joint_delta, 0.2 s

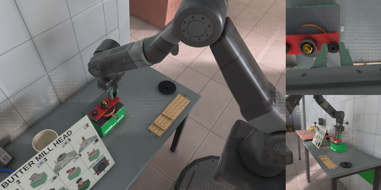R joints -10 55 69 0 56 -164, 659 37 154, 0 0 -100, -11 -99 0, 23. Torso joints 412. Base. Camera 284 482 868, 29 -55 -78, -87 -50 3

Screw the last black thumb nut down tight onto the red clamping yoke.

R501505500500494499495 B500500500
